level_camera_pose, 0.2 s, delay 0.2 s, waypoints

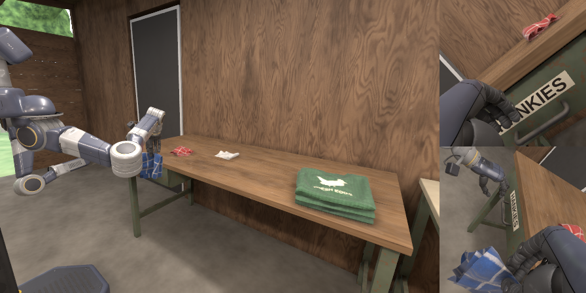R -343 321 1002, 0 100 0, -45 0 89, 0, tips 16 41 122, 21 56 125, 4 57 124, -12 53 122, -27 55 109. L -571 501 1267, 33 84 42, -52 54 -66, 30, tips 15 -24 124, 21 -70 125, 4 -69 125, -12 -70 121, -28 -72 110. Base. Camera 1243, 1 26 97, 100 -2 0
R414580501500600500455500589000t500500500i500500500m500500500r500500500l500500500 L357625567533584542448554434030t500500500i500500500m500500500r500500500l500500500 B500500500

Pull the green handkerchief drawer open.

R414580501500600500454500589000t500504498i500496499m500499500 L362629570533584543448554434028t500498500i500501500l500501500 B501500500
